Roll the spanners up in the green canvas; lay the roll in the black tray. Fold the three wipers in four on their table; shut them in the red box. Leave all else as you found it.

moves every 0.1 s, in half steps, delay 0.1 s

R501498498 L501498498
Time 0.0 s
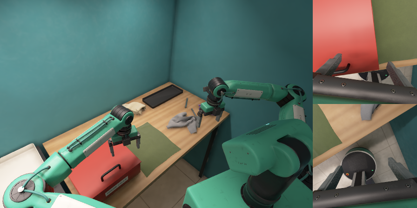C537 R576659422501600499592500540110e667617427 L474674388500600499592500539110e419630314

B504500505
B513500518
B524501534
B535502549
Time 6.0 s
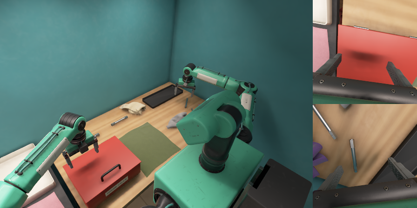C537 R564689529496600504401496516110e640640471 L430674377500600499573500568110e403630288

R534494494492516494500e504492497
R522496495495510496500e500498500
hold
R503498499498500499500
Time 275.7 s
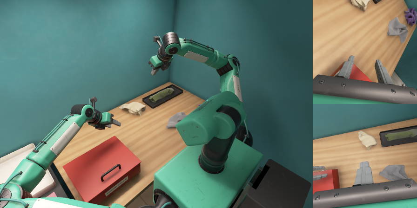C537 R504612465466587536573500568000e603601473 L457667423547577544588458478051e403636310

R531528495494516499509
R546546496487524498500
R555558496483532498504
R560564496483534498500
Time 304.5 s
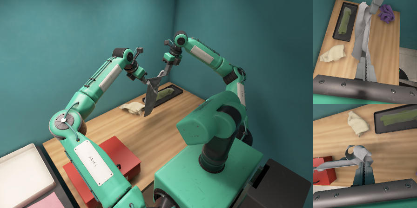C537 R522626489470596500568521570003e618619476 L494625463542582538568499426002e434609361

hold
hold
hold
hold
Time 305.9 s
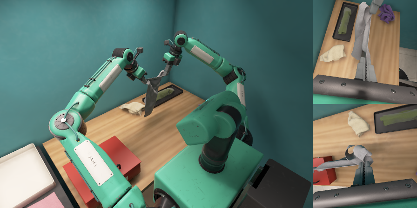C537 R522626489470596500568521570003e618619476 L494625463542582538568499426002e434609361

hold
R501498498503500499509
hold
R500498496501502498509
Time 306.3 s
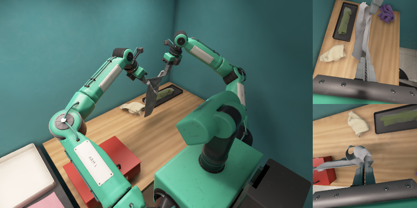C537 R522626489470595500568521571004e618619476 L494625463542582538568499427002e434609361

R502498496501502498500
R506498501501500498509
R510498507
R512496508502500501497
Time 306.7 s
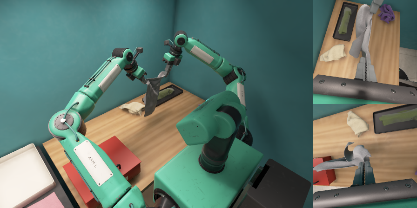C537 R523626490471596500568520570004e618619476 L494625463542582538568499427002e434609361

R512496508
R513496509
R512498508
R512498508e505498498
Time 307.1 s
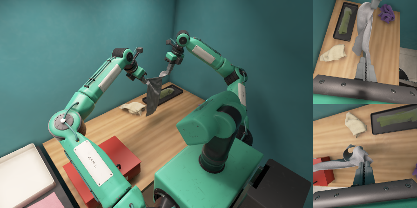C537 R526626493471596501568520570002e620620476 L494625463542582538568499427002e434609361

R512498508500500500509e506494496
R512496508e505500498 Le503498499
R513496509500500500509 L500498496
R513498509
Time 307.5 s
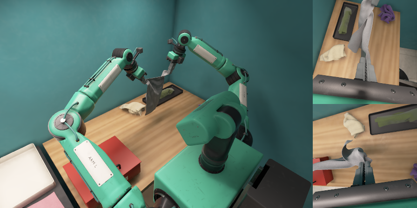C537 R529626495471596500568521570003e622620475 L494625463542582539568499427002e434608360

R512498508
R512498508
R512498508
R507498504
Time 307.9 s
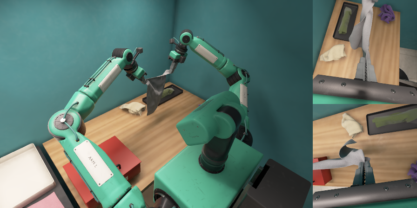C537 R531626498471596500568521570003e624621475 L494625463542582539568499427002e434608360

hold
hold
hold
hold
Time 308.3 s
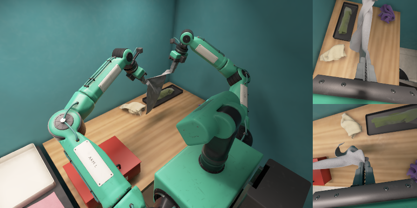C537 R531626498471596500568521570003e624621475 L494625463542582539568499427002e434608360

R500496496
hold
hold
hold
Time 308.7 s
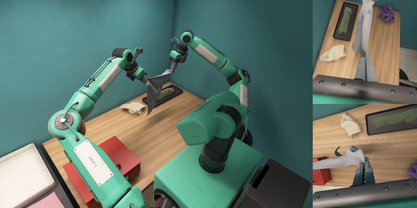C537 R531626498471596500568521570003e624621475 L494625463542582539568499427002e434608360

hold
hold
hold
hold
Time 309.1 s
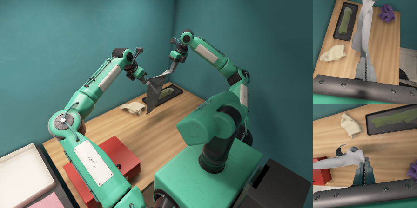C537 R531626498471596500568521570003e624621475 L494625463542582539568499427002e434608360

hold
hold
hold
hold
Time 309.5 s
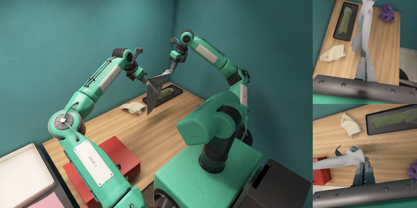C537 R531626498471596500568521570003e624621475 L494625463542582539568499427002e434608360

hold
hold
hold
hold
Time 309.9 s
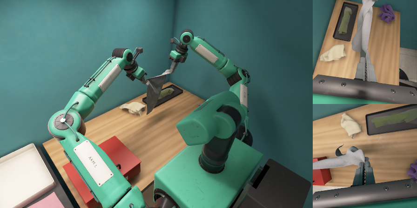C537 R531626498471596500568521570003e624621475 L494625463542582539568499427002e434608360

hold
hold
hold
hold
hold
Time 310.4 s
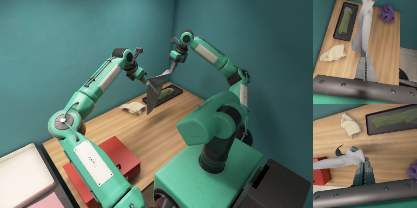C537 R531626498471596500568521570003e624621475 L494625463542582539568499427002e434608360

hold
hold
hold
hold
R500496496500500500504
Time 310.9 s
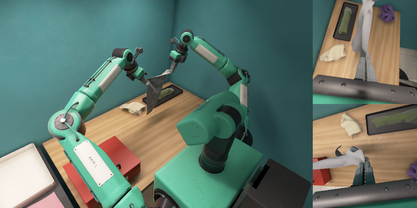C537 R531626498471596500568521570003e624621475 L494625463542582539568499427002e434608360

R500496496498508499500
R499498497489542499500
R499498497478576500500
R500498496470594501500e501492498
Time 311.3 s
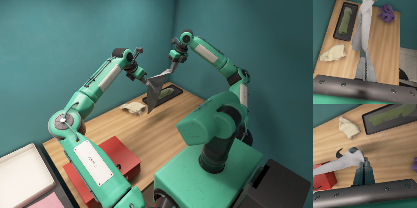C537 R531626498471596501585525545003e623620475 L494625463542582539568499427002e434608360

R502498496470598501500
R501496498471600499500
R501496498471600499500e499492497
R501498498470598501500
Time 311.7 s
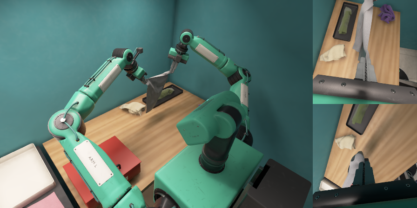C537 R531626498471596500592527471003e624618474 L494625463542582539568499427002e434608360

R501498498470598501500
R502498496471598499500e502490496
R500498496471598499500
R500496496470598501500
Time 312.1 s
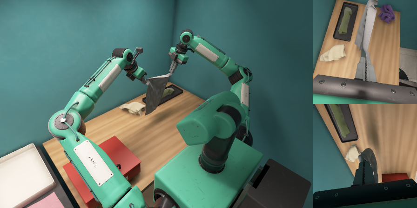C537 R531626498471596500546514413003e625617473 L494625463542582538568499427002e434608360

R499498497473592500500
R501498498484560501500
hold
hold
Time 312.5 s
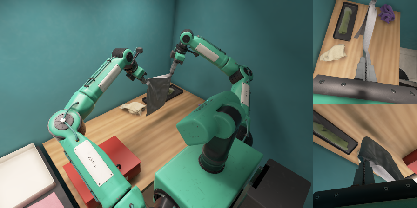C537 R531626498471596501505502400003e625616473 L494625463542582539568499427002e434608360

R500498496500500500500
hold
hold
hold
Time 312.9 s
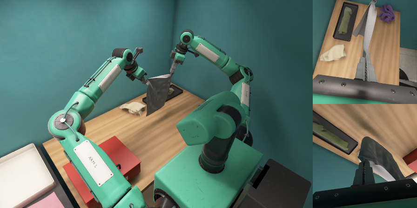C537 R531626498471596501504502400003e626617473 L494625463542582539568499427002e434608360

hold
hold
hold
hold
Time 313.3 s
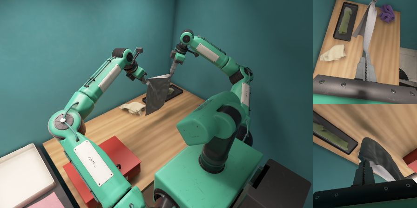C537 R531626498471596501504502400003e626617473 L494625463542582539568499427002e434608360

hold
hold
hold
hold
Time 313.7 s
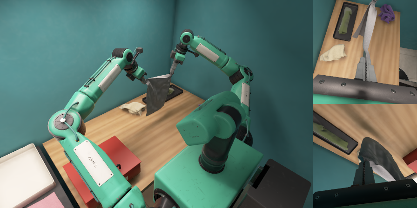C537 R531626498471596501505502400003e626617473 L494625463542582539568499427002e434608360

hold
hold
hold
hold
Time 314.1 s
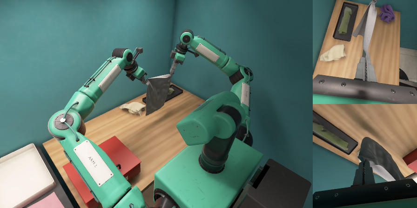C537 R531626498471596501505502400003e626617473 L494625463542582539568499427002e434608360

hold
hold
hold
hold
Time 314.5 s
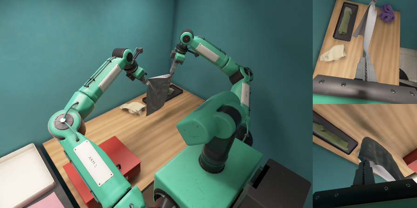C537 R531626498471596501505502400003e626617473 L494625463542582539568499427002e434608360

hold
hold
hold
R501526512500500496500e500500500 L499522511499500502500
R503558526501498494500e500514504 L499550524497500505500
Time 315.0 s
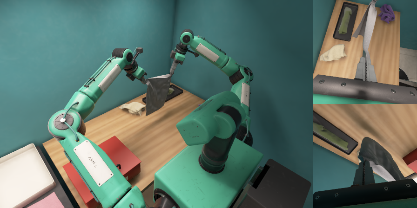C537 R531628499472596500505502400003e626616473 L494626464542582538568499427002e434609361

R503584535501496494500e504526506 L501574534496500505500
R504594533501496494500 L503582530496500505500
R504580515503496495500 L501576512
R505562494502494496500 L504562491503500504500e487524498
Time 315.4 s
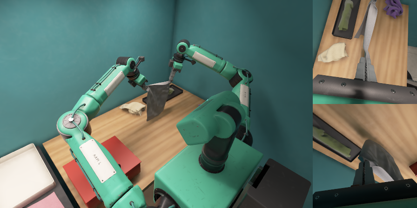C537 R532647505476597500508502400003e627623474 L494643470539585536568499427002e435616366

R509552482502494496500 L508554479505500504500
R512550475502494496500 L513550473505500504500
R520550468502490496500 L522554464506500505500
R529552454503486495500 L534556450508500506500
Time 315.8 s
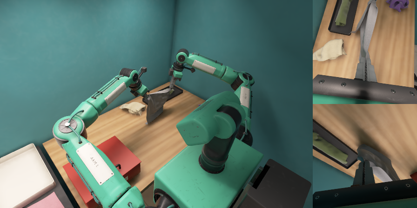C537 R535659501479598500514503401003e632628473 L497656465536585539568504427002e431620362

R538550441503484495500 L541554435507500508500e477498473
R542550434501484494500 L544552428507500508500
R540548437501484494500 L542552432507500508500
R535550442501484494500 L539556439508500506500
